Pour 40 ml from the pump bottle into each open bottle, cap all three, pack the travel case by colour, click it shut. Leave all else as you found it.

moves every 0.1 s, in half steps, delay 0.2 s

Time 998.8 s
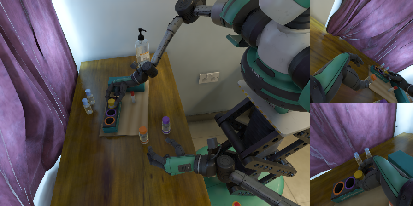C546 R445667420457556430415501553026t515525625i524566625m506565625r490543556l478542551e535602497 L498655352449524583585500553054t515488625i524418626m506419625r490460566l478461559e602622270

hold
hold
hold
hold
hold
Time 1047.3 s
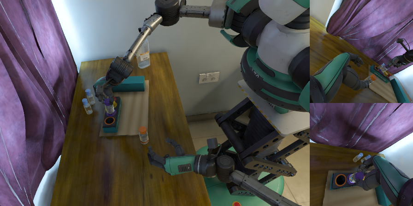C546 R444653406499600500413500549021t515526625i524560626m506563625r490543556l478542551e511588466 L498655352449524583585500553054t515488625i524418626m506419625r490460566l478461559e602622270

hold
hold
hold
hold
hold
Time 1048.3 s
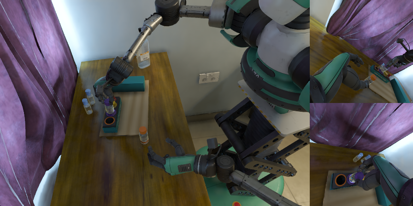C546 R444653406499600500413500549021t516526625i524560626m506563625r490543556l478542551e511588466 L498655352449524583585500553054t515488625i524418626m506419625r490460566l478461559e602622270

hold
hold
hold
hold
hold
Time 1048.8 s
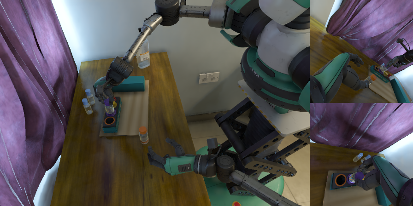C546 R444653406499600500413500549021t516526625i524560626m506563625r490543556l478542551e511588466 L498655352449524583585500553054t515488625i524418626m506419625r490460566l478461559e602622270

hold
Rt500516495
hold
hold
hold
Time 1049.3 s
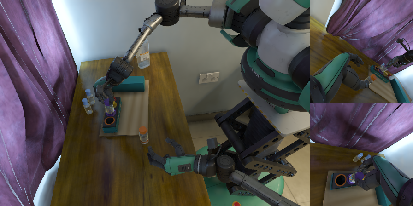C546 R444653406499600500413500549021t515527624i524561626m506563625r490543556l478542551e511588466 L498655352449524583585500553054t515488625i524418626m506419625r490460566l478461559e602622270

hold
hold
hold
hold
hold
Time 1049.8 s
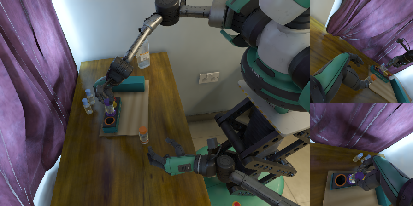C546 R444653406499600500413500549021t515527624i524560626m506563625r490543556l478542551e511588466 L498655352449524583585500553054t515488625i524418626m506419625r490460566l478461559e602622270

hold
hold
hold
hold
hold
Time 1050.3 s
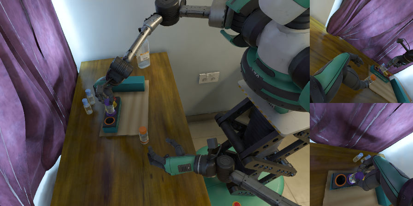C546 R444653406499600500413500549021t515527624i524560626m506563625r490543556l478542551e511588466 L498655352449524583585500553054t515488625i524418626m506419625r490460566l478461559e602622270

hold
hold
hold
hold
hold
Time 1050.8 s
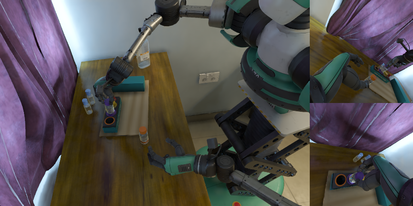C546 R444653406499600500413500549021t515527624i524560626m506563625r490543556l478542551e511588466 L498655352449524583585500553054t515488625i524418626m506419625r490460566l478461559e602622270

hold
hold
hold
R500518500
R500534500
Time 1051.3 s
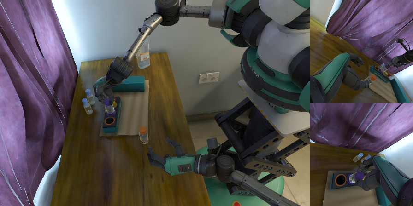C546 R444653406499600500413500549021t515527624i524560626m506563625r490543556l478542551e511588466 L498655352449524583585500553054t515488625i524418626m506419625r490460566l478461559e602622270

R500538500
R500532500
R500518500
R502506501
hold
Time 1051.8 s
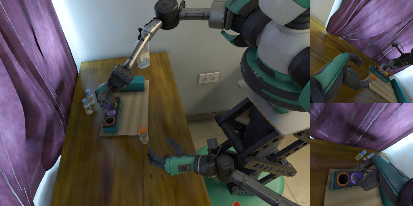C546 R444662406500600500413500549021t515527624i524560626m506563625r490543556l478542551e510592465 L498655352449524583585500553054t515488625i524418626m506419625r490460566l478461559e602622270

hold
hold
hold
hold
hold
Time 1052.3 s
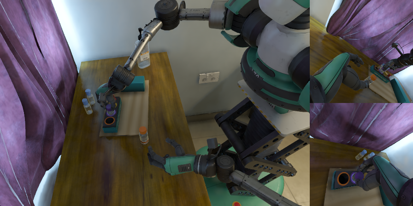C546 R444662406499600500413500549021t515527624i524560626m506563625r490543556l478542551e510592465 L498655352449524583585500553054t515488625i524418626m506419625r490460566l478461559e602622270

hold
hold
hold
hold
hold
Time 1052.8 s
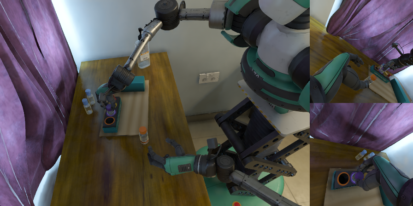C546 R444662406499600500413500549021t515527624i524560626m506563625r490543556l478542551e510592465 L498655352449524583585500553054t515488625i524418626m506419625r490460566l478461559e602622270

hold
hold
hold
hold
hold
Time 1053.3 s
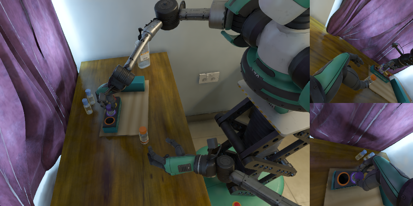C546 R444662406499600500413500549021t515527624i524560626m506563625r490543556l478542551e510592465 L498655352449524583585500553054t515488625i524418626m506419625r490460566l478461559e602622270

hold
hold
hold
hold
hold
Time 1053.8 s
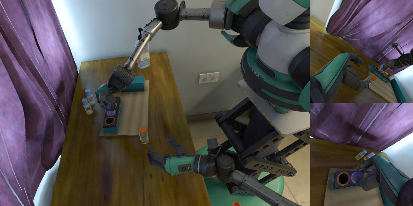C546 R444662406499600500413500549021t515527624i524560626m506563625r490543556l478542551e510592465 L498655352449524583585500553054t515488625i524418626m506419625r490460566l478461559e602622270

hold
hold
hold
hold
hold
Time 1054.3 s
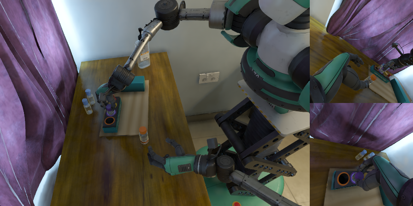C546 R444662406499600500413500549021t515527624i524560626m506563625r490543556l478542551e510592465 L498655352449524583585500553054t515488625i524418626m506419625r490460566l478461559e602622270

hold
hold
hold
hold
hold
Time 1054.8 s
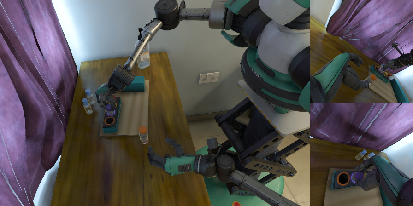C546 R444662406499600500413500549021t515527624i524560626m506563625r490543556l478542551e510592465 L498655352449524583585500553054t515488625i524418626m506419625r490460566l478461559e602622270

hold
Rt501511497i499495498m500493497
Rt500504499i500498499m500498499
Rt500499500i500501500m500501500
Ri500502500m500502500
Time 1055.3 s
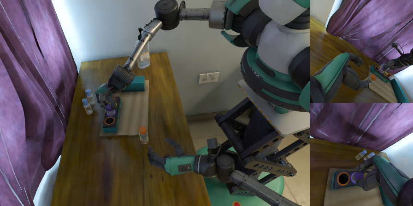C546 R444662406499600500413500549022t515526624i524560625m506563625r490543556l478542551e510592465 L498655352449524583585500553054t515488625i524418626m506419625r490460566l478461559e602622270

Rt500499500i500502500m500502500
Rt500498500i500502500m500502500
Rt500495500i500507500m500506500r500499501l500499501
Rt500490500i499514500m500511500r500497503l500499504
Rt500486500i499517500m500515500r500498506l500499503
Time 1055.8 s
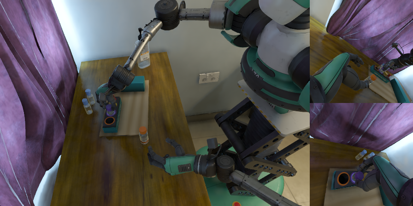C546 R444662406499600500413500549027t515523624i525564625m506566625r490543556l478542551e510592465 L498655352449524583585500553054t515488625i524418626m506419625r490460566l478461559e602622270

Rt500484500i499518500m500517500l501499506
Rt500488500i500514500m500513500r500500503l501499504
Rt500494500i500508500r500500502l501499504
Rr500500502
Rr500500502
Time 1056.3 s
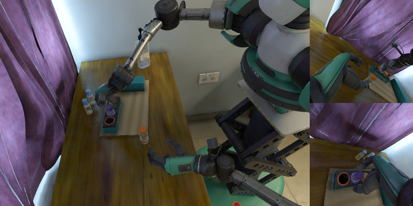C546 R444662406499600500413500549068t515505625i524588626m506588625r490540562l479539558e510592465 L498655352449524583585500553054t515488625i524418626m506419625r490460566l478461559e602622270

Rr500500502l500500501
Rr500500502
hold
hold
R500494500
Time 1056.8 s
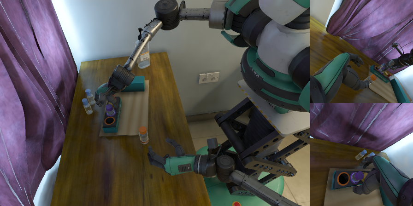C546 R444662406499600500413500549070t515504624i524589626m506589625r490540565l479539560e510592465 L498655352449524583585500553054t515488625i524418626m506419625r490460566l478461559e602622270

R500474500e499482502
R507454496
R534458476
R561474453
R575490440
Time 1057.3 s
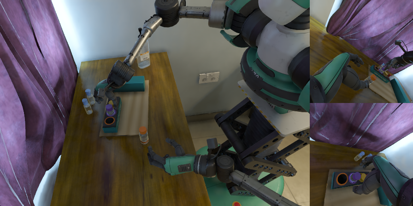C546 R447655404499600500413500549070t515504624i524589626m506589625r490540566l479539560e510588465 L498655352449524583585500553054t515488625i524418626m506419625r490460566l478461559e602622270

R578502437e490498468
R581506433e488498459
R580504435e490504456
R579504439e491508452
R572504443e492508454
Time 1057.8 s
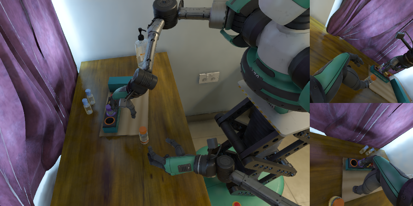C546 R469654387499600500413499549070t515504624i524589626m506589625r490540566l479539560e508588457 L498655352449524583585500553054t515488625i524418626m506419625r490460566l478461559e602622270

R556504455e494508461
R540504470e496506470
R519502484
R505500495
hold
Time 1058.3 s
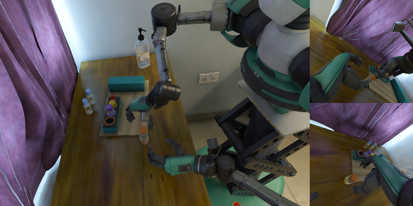C546 R482655377500600500413500549070t515504624i524589626m506589625r490540566l479539560e507589448 L498655352449524583585500553054t515488625i524418626m506419625r490460566l478461559e602622270

hold
hold
hold
hold
hold
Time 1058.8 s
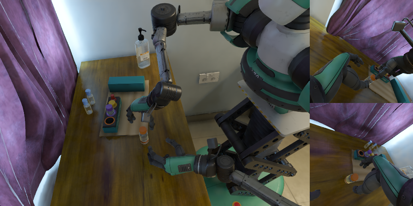C546 R482655376500600500413500549070t515504624i524589626m506589625r490540566l479539560e506590448 L498655352449524583585500553054t515488625i524418626m506419625r490460566l478461559e602622270

hold
hold
hold
hold
hold
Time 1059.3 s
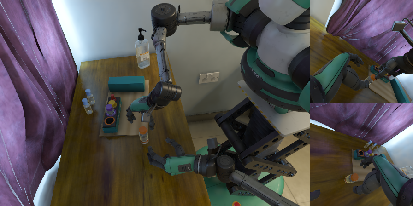C546 R482655377500600500413500549070t515504624i524589626m506589625r490540566l479539560e506590448 L498655352449524583585500553054t515488625i524418626m506419625r490460566l478461559e602622270

hold
hold
hold
hold
hold
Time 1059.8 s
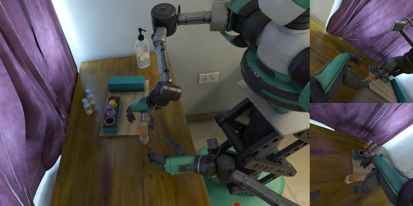C546 R482655377500600500413500549070t515504624i524589626m506589625r490540566l479539560e506590448 L498655352449524583585500553054t515488625i524418626m506419625r490460566l478461559e602622270

hold
hold
hold
hold
hold
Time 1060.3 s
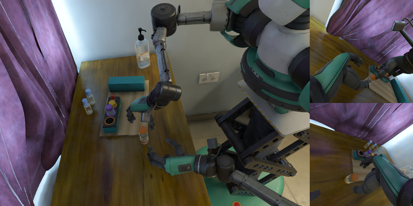C546 R482655377500600500413500549070t515504624i524589626m506589625r490540566l479539560e506590448 L498655352449524583585500553054t515488625i524418626m506419625r490460566l478461559e602622270

hold
hold
hold
hold
hold
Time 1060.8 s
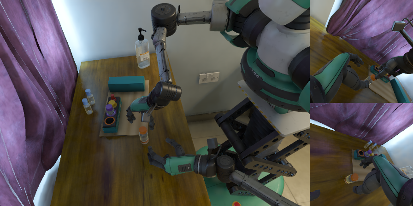C546 R482655377500600500413500549070t515504624i524589626m506589625r490540566l479539560e506590448 L498655352449524583585500553054t515488625i524418626m506419625r490460566l478461559e602622270

hold
hold
hold
hold
hold
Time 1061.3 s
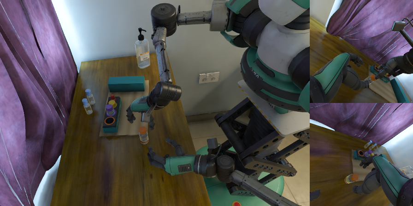C546 R482655377500600500413500549070t515504624i524589626m506589625r490540566l479539560e506590448 L498655352449524583585500553054t515488625i524418626m506419625r490460566l478461559e602622270

hold
hold
hold
hold
R498520499t500505500i500496500m500495500
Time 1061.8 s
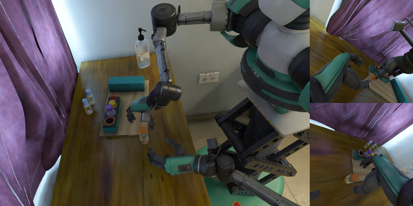C546 R482655377500600500413500549070t515504624i524589626m506589625r490540566l479539560e506590448 L498655352449524583585500553054t515488625i524418626m506419625r490460566l478461559e602622270

R498540501
R498544501i500496500m500495500
R500536500t500504500i500496500m500495500
R500520500t500504500i500496500m500495500
Rt500504500i500496500m500495500
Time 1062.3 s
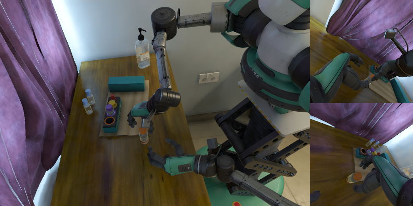C546 R482664377500600500413500549060t515509624i524584626m506583626r490540566l479539560e507594447 L498655352449524583585500553054t515488625i524418626m506419625r490460566l478461559e602622270

Rt500504500i500495500m500495500
Rt500504500i500495500m500495500
Rt500504500i500495500m500495500
Rt500504500i500494500m500495500
Rt500504500i500494500m500495500
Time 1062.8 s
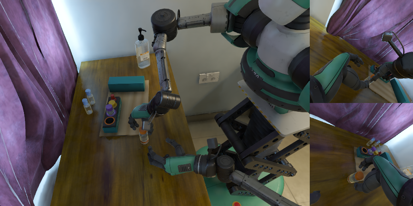C546 R482665377500600500413500549046t515515624i524577626m506575626r490540566l479539560e507594447 L498655352449524583585500553054t515488625i524418626m506419625r490460566l478461559e602622270

Rt500504500i500494500m500495500
Rt500504500i500494500m500495500
Rt500505500i500494500m500494500
Rt500505500i500494500m500494500
Rt500505500i500494500m500494500
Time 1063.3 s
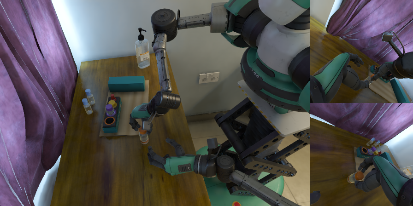C546 R482664377500600500413500549033t515520625i524568626m506568626r490540566l479539560e507594447 L498655352449524583585500553054t515488625i524418626m506419625r490460566l478461559e602622270

Rt500505500i500494500m500494500
Rt500501500i500494500m500499500
Ri500493499m500500499
Rt500508498i499497499m500496498
Rt501517496i499495498m500492497r500500498l500500498
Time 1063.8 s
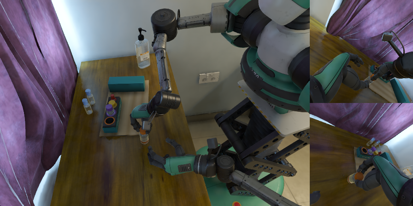C546 R482664377500600500413500549024t515523625i524560626m506563626r490540566l479539560e507594447 L498655352449524583585500553054t515488625i524418626m506419625r490460566l478461559e602622270

R500496500r500500497l501500497
R499476502t502517496i499493497m499492497
R493454504500498500500t502517496i498492497m499491496r500500497l501501497e500472508
R464450517500494500500m499490496r500500497
R435454532500488500500t502517495l500500498
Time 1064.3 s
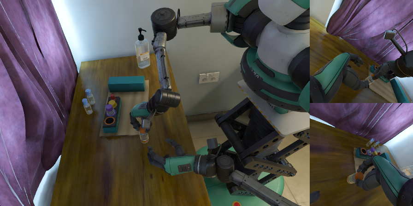C546 R481661377500600500413500549021t515526624i524560625m506563626r490540563l479539557e507594447 L498655352449524583585500553054t515488625i524418626m506419625r490460566l478461559e602622270

R420464542500484500500t502520494i498491497m500490496r500500497l500500498
R415468545500482500500t502522494i498490497m500489496l500500498
R413468544500482500500t501523493i498490496m500488495r500501497l500501498
R415468545500482500500t501522493l500501498e508482531
R420472542500484500500l500501498
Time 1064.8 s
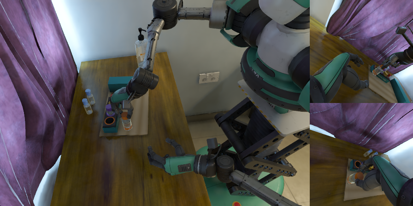C546 R462651386500600500407500537020t516526624i523560626m506562626r490540559l479540553e508587457 L498655352449524583585500553054t515488625i524418626m506419625r490460566l478461559e602622270

R427480538500486500500r500501499
R454504524499490502500
R483524510
R498522501r499501499l500501499
hold
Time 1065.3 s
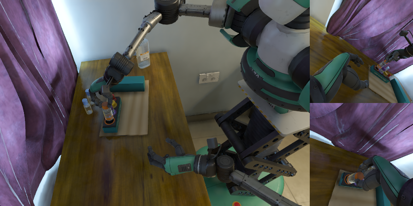C546 R445648395500600500403500525020t515526624i523560625m506562626r490541557l478541551e510585463 L498655352449524583585500553054t515488625i524418626m506419625r490460566l478461559e602622270

hold
hold
hold
hold
hold
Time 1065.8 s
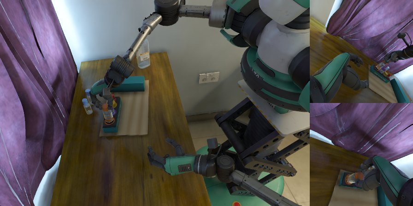C546 R445649395500600500403500525020t515526624i523560625m506562626r490542556l478542551e510586463 L498655352449524583585500553054t515488625i524418626m506419625r490460566l478461559e602622270

hold
hold
hold
hold
hold
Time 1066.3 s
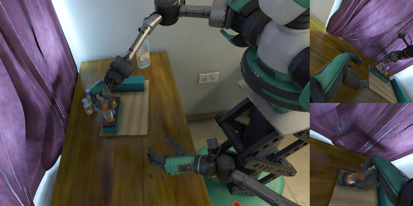C546 R445649395500600500403500525020t515526624i523560625m506562626r490542556l478542551e510586463 L498655352449524583585500553054t515488625i524418626m506419625r490460566l478461559e602622270

hold
hold
hold
hold
hold
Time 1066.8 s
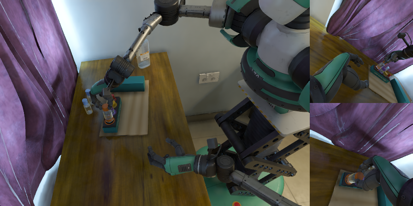C546 R445649395500600500403500525020t515526624i523560625m506562626r490542556l478542551e510586463 L498655352449524583585500553054t515488625i524418626m506419625r490460566l478461559e602622270

hold
hold
Rt501522494i499490497m499487494r500501500
hold
hold
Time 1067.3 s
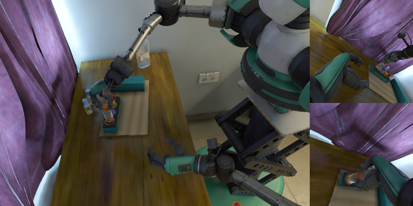C546 R445649395500600500403500525020t515526624i523560625m506562626r490542556l478542551e510586463 L498655352449524583585500553054t515488625i524418626m506419625r490460566l478461559e602622270

hold
hold
hold
hold
hold
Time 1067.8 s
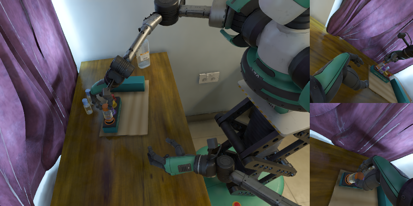C546 R445649395500600500403500525020t515526625i524559625m506562625r490543556l478542550e510586463 L498655352449524583585500553054t515488625i524418626m506419625r490460566l478461559e602622270

hold
hold
hold
hold
hold
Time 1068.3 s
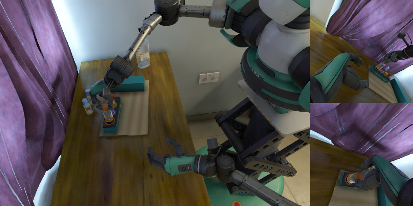C546 R445649395500600500403500525020t515526625i524559625m506562625r490543556l478542550e510586463 L498655352449524583585500553054t515488625i524418626m506419625r490460566l478461559e602622270

hold
hold
hold
hold
hold
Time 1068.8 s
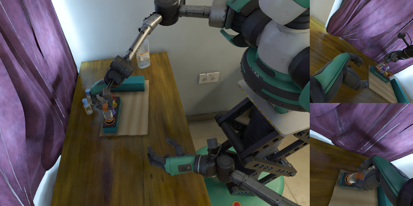C546 R445649395500600500403500525020t515526625i524559625m506562625r490543556l478542550e510586463 L498655352449524583585500553054t515488625i524418626m506419625r490460566l478461559e602622270

hold
hold
hold
hold
hold
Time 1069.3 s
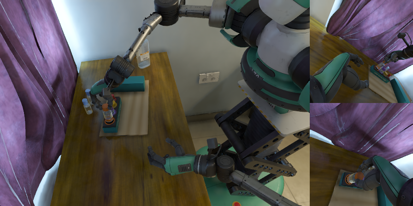C546 R445649395500600500403500525020t515526625i524559625m506562625r490543556l478542550e510586463 L498655352449524583585500553054t515488625i524418626m506419625r490460566l478461559e602622270

hold
hold
hold
hold
hold
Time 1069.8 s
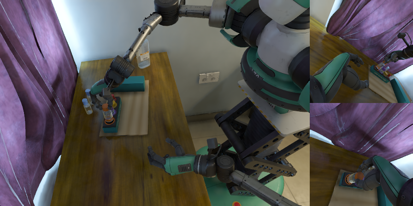C546 R445649395500600500403500525020t515526625i524559625m506562625r490543556l478542550e510586463 L498655352449524583585500553054t515488625i524418626m506419625r490460566l478461559e602622270

hold
hold
hold
hold
hold
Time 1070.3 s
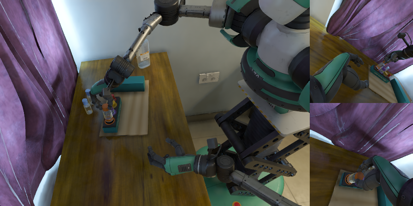C546 R445649395500600500403500525020t515526625i524559625m506562625r490543556l478542550e510586463 L498655352449524583585500553054t515488625i524418626m506419625r490460566l478461559e602622270

hold
hold
hold
hold
hold
